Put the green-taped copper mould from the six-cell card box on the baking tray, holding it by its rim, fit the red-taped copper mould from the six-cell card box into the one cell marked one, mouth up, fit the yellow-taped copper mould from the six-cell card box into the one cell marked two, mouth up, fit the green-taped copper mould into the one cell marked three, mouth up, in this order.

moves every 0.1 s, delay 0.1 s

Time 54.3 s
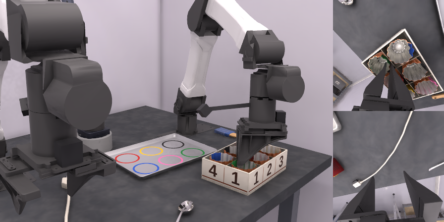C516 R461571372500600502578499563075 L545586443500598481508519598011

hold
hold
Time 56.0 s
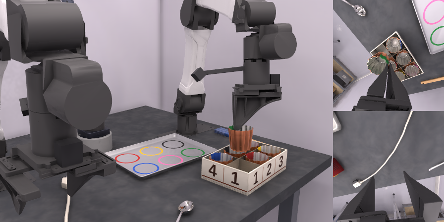C516 R461571372500600502578499563075 L542566450503597476508524597004

L464501574
L464501574
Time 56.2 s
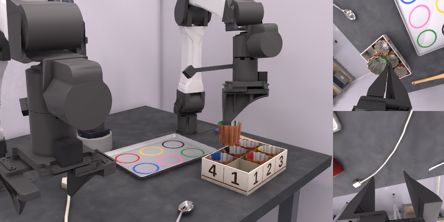C516 R461571372500600502578499563075 L537566459503597477508523597004

L465501572499498499500
L466503568498498499500
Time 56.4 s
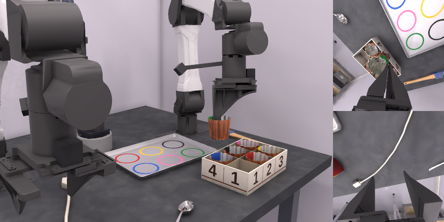C516 R461571372500600502578499563075 L533566469503597476508524597004

L469512562497498499500
L472522554497499499500
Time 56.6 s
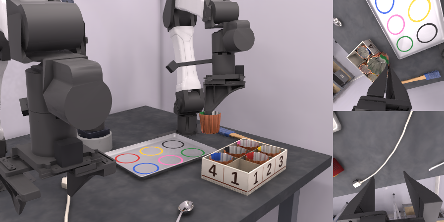C516 R461571372500600502578499563075 L527566480504596473508526596004

L479532541496499499500
L486538526496500498500
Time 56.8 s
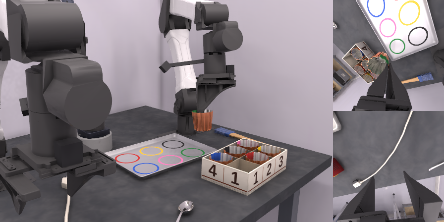C516 R461571372500600502578499563075 L524568485505596472508528596004

L492539514
L498535502496499499500
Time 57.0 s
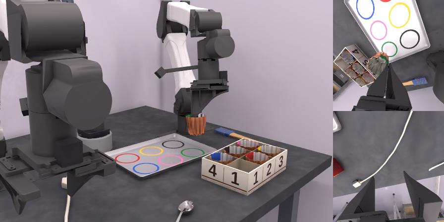C516 R461571372500600502578499563075 L522574491504596473509527596004

L501527495496499499500
L503519493
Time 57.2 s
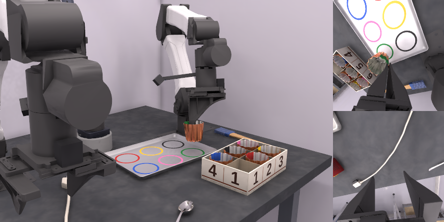C516 R461571372500600502578499563075 L521579493504596473509526596004

L503511492
hold
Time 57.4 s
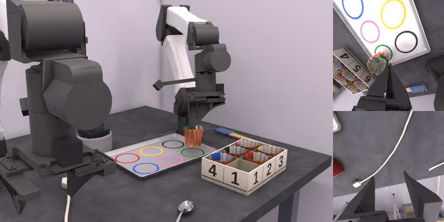C516 R461571372500600502578499563075 L521582493504596473509527596004

hold
hold
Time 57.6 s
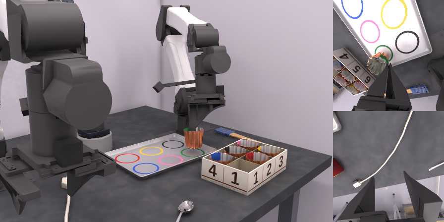C516 R461571372500600502578499563075 L521583493504596472509527596004

L498505494501500502500
L496509493505500505500
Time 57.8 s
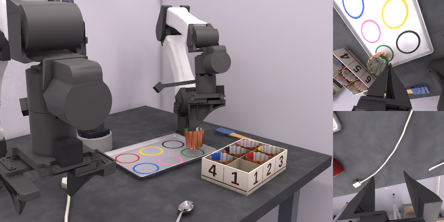C516 R461571372500600502578499563075 L521583492505596471509528596004

L495513494508500506500
L495514495509500507500
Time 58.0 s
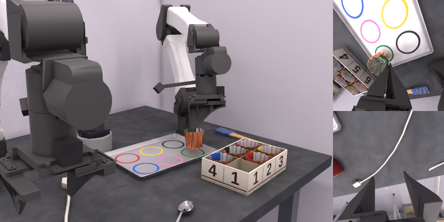C516 R461571372500600502578499563075 L521584492503597474509525596004

L496511494507500506500
L497506493504500504518
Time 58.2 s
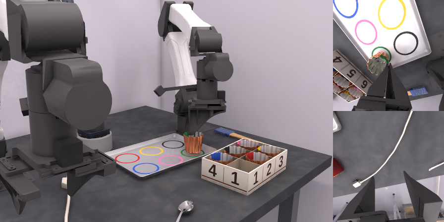C516 R461571372500600502578499563075 L520586493500598481508519598004

L497505494
hold
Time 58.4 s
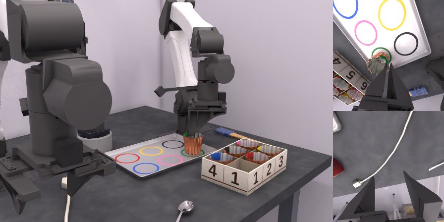C516 R461571372500600502578499563075 L520587492499598483508517598019

hold
hold
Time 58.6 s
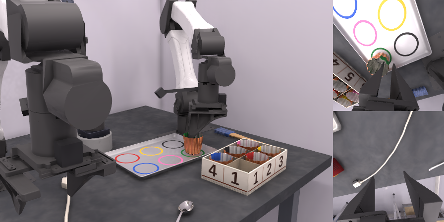C516 R461571372500600502578499563075 L520587492499599484508516598022

hold
L496494503496501500500
L495486508492502499500
L496473506488503498500
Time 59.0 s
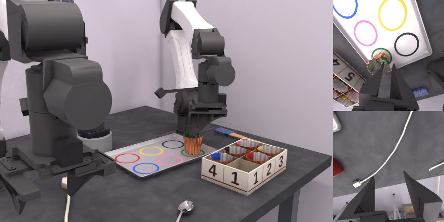C516 R461571372500600502578499563075 L520587492499599483508517598022

L498462503487504497500
L503464498
